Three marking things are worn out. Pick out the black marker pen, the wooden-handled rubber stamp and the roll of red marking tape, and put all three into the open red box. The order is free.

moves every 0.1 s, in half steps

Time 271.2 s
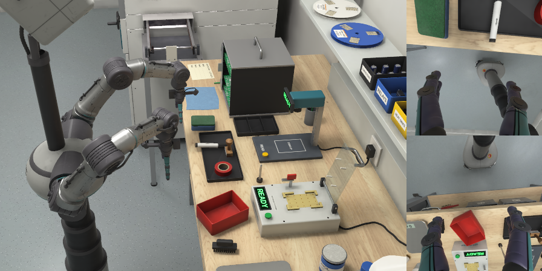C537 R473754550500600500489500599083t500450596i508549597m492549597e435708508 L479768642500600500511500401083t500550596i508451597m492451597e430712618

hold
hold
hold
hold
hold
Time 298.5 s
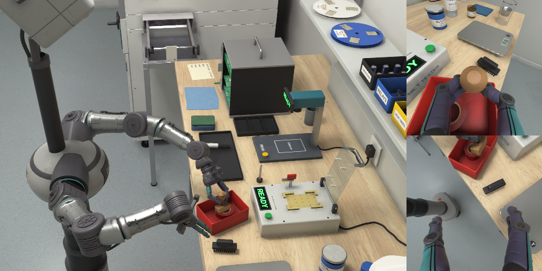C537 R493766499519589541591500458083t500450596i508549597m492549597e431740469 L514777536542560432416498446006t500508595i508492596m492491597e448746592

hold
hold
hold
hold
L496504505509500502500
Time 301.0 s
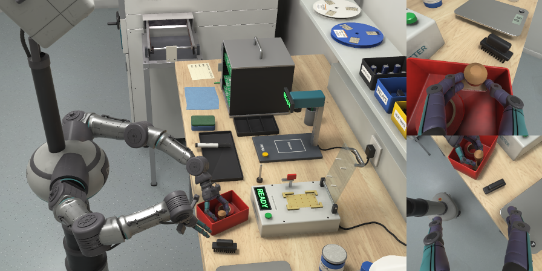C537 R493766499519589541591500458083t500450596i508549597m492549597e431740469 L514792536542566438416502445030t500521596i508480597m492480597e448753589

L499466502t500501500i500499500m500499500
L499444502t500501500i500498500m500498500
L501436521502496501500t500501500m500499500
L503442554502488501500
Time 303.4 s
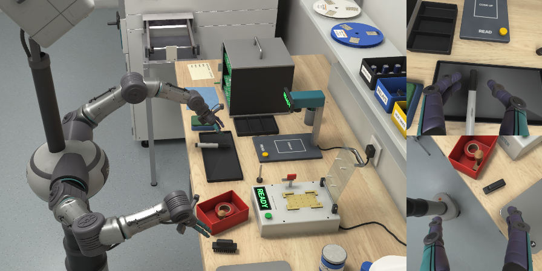C537 R493766499519589541591500458083t500450596i508549597m492549597e431740469 L517782635559580507511500401035t500523596i508477597m492477597e441727620

L499502502
hold
hold
L498526499
L497552497501500498500
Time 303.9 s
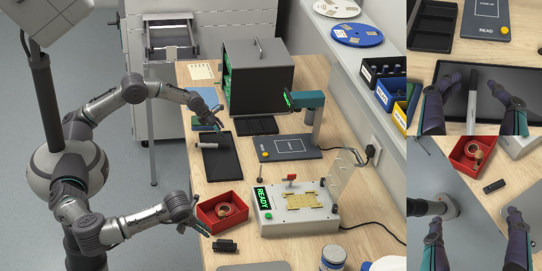C537 R493766499519589541591500458083t500450596i508549597m492549597e431740469 L517785635559581507512500401035t500523596i508477597m492477597e442728620

L498562499
L498558499
L500544500
L500528500t500498500i500502500m500502500
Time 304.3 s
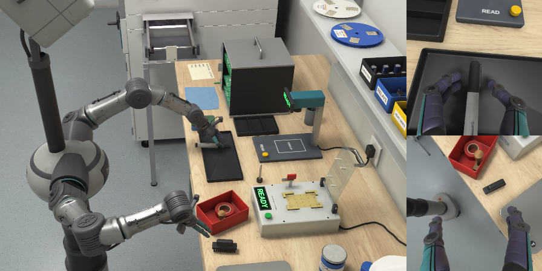C537 R493766499519589541591500458083t500450596i508549597m492549597e431740469 L517797635559580507512501401035t500523596i508477597m492477597e445734621

L500516500t500495500i500505500m500505500
Lm500505500
L500502500t500495500i500505500m500505500
Lt500495500i500505500m500505500
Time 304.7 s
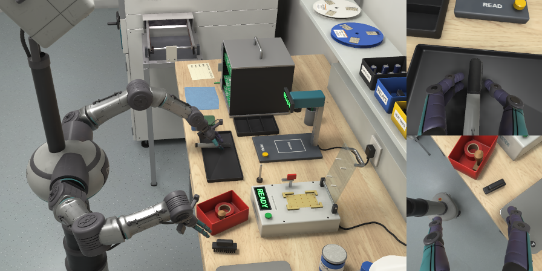C537 R493766499519589541591500458083t500450596i508549597m492549597e431740469 L517799635559580507512501401026t500519596i508482597m492482597e445735622

Lt500495500i500505500m500505500
Lt500495500i500505500m500505500
Lt500495500i500505500m500505500
Lt500499500i500505500m500501500
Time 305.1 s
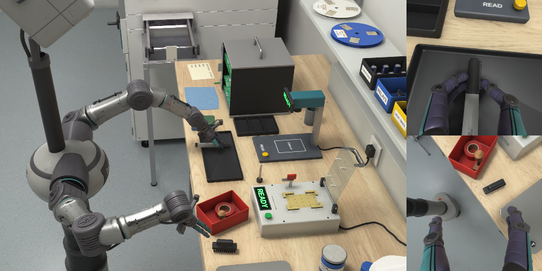C537 R493766499519589541591500458083t500450596i508549597m492549597e431740469 L517799635559580507512501401017t500514596i508487597m492486597e446735622

Lt500497499i500502499m500503499
Lt500492497i500505498m500506498
Lt500487495i500508497m500509497
Lt500486494i500510496m500510496
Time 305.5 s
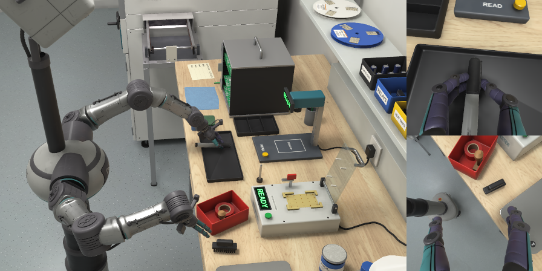C537 R493766499519589541591500458083t500450596i508549597m492549597e431740469 L517799635559580507512501401013t500512596i508488597m492488597e446735622

L497496500t500488495i500511496m500510496
L497476500m500510496
L500454500
L501432496498502499500
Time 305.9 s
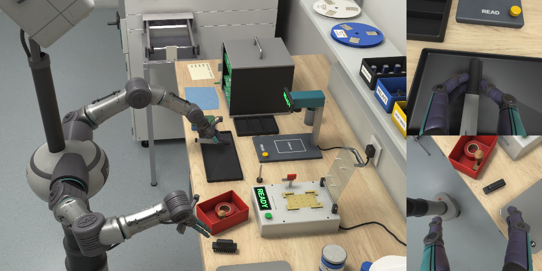C537 R493766499519589541591500458083t500450596i508549597m492549597e431740469 L517794635559580507512501401012t500511595i508488597m492488596e444732621

L500420484497502497500
L501428454495504496500
L504446426494504492500
R500500500 L506470410492504491500
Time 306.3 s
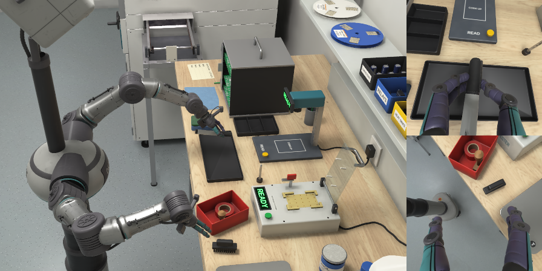C537 R493766499519589541591500458083t500450596i508549597m492549597e431740469 L518779625562578503509497400012t500511595i508488597m492488596e440724616

L505488401491506492500
L504496400491506492500
L504498400489506491500
L505498399489506491500
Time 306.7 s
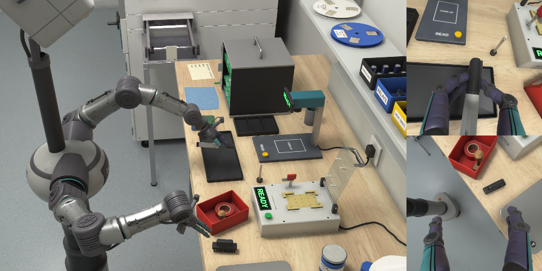C537 R493766499519589541591500458083t500450596i508549597m492549597e431740469 L519777603567574495505489401012t500511595i508488597m492488596e439723605

L507500400491504492500
L507500400491504492500
L505500401489506491500
L504500406491504492500e499520460
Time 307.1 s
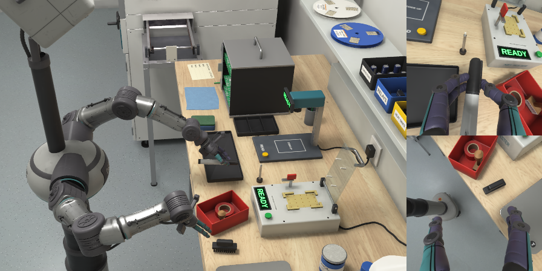C537 R493766499519589541591500458083t500450596i508549597m492549597e431740469 L521777581571569487500482402012t500511595i508488597m492488596e439726594

L504500410492504494500e505522475
L504500410491504492500e512526489
L505500411489504494500e517532495
L505500414491504495500e521540494
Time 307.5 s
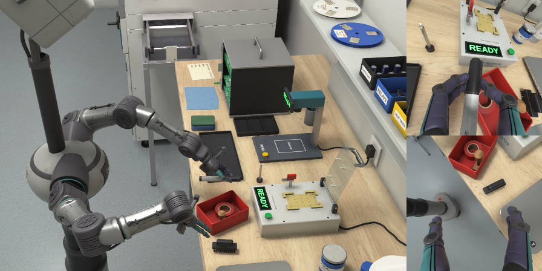C537 R493766499519589541591500458083t500450596i508549597m492549597e431740469 L522778561574565480496475403012t500511595i508488597m492488596e441732590

L504502419492502494500e522550492
L503508436e521558494
L504518457497500497500e515556494
L503518477e511542496
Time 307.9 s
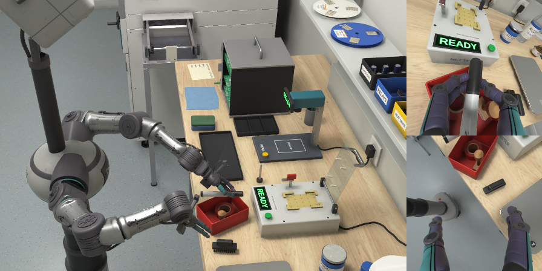C537 R493766499519589541591500458083t500450596i508549597m492549597e431740469 L523780546575562477494471404012t500511595i508488597m492488596e446744588

Le506520499
hold
L500500500
hold
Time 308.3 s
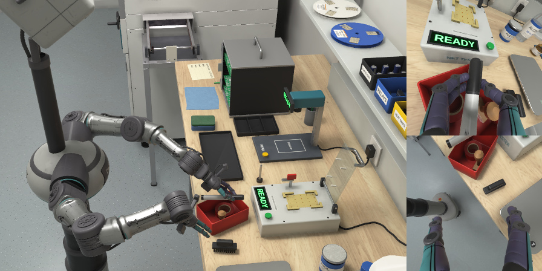C537 R493766499519589541591500458083t500450596i508549597m492549597e431740469 L523781545575561477494471404012t500511595i508488597m492488596e446747588

hold
L500506500503494497500e501508498
L502514501503488497500e501520498
L502536501501490498500e504532498
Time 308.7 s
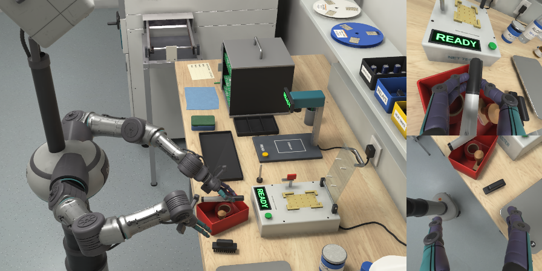C537 R493766499519589541591500458083t500450596i508549597m492549597e431740469 L523783545577561481498472404012t500511595i508488597m492488596e447749588

L500556503e507538498
L500550500e503534500
L498532499t500492497i500509497m500507498e500522500
L499518502t500497499i500503499m500502499e503514500
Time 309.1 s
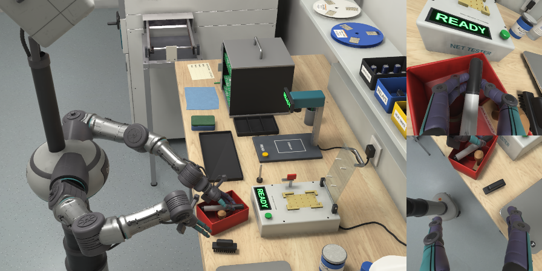C537 R493766499519589541591500458083t500450596i508549597m492549597e431740469 L523793545578561482500472404012t500512596i508488597m492488596e447756587

Lt500501500i500499500m500499500
hold
L500500500t500501500i500499500m500499500
Li500499500
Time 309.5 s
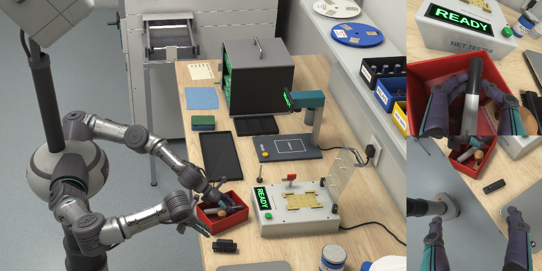C537 R493766499519589541591500458083t500450596i508549597m492549597e431740469 L523794546578561482500473404016t500513596i508486597m492487597e448757587

Lt500502500i500497500m500498500
Li500498500
L500490500
L498478499
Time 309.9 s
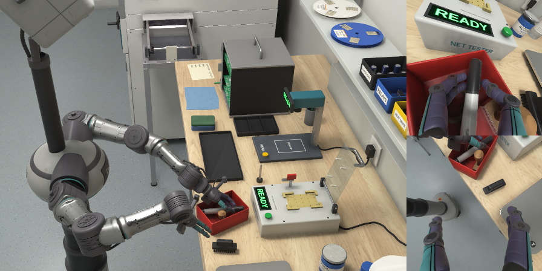C537 R493766499519589541591500458083t500450596i508549597m492549597e431740469 L523793545578561482500472404020t500515596i508484597m492485597e447757587

L497466500
L499454502t500501500i500499500m500499500
L495440503t500505500i500496500m500496500
L488434506t500509500i500492500m500492500
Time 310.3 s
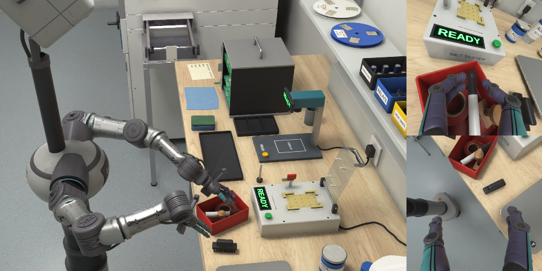C537 R493766499519589541591500458083t500450596i508549597m492549597e431740469 L523783546578561482499473404022t500517596i508483597m492483597e447750589

L481448510t500511500i500489500m500489500e500454531
L474472507502502501500t500512500i500488500m500488500e509486546
L474474510500502500500t500512500i500488500m500488500e518514554
L479468516t500512500i500488500m500488500e516514547
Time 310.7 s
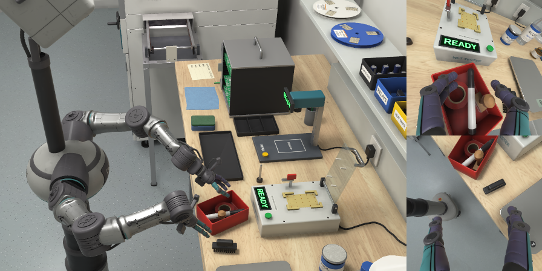C537 R493766499519589541591500458083t500450596i508549597m492549597e431740469 L518775547577561482499473404048t500530596i508471597m492471597e449746598

L472468519t500512500i500488500m500488500e511514547
L461470520t500512500i500488500m500488500e509520549
L460472521t500510500i500488499m500488499e508520540
L465478518500498500500t500509499i500491499m500491499e504516529
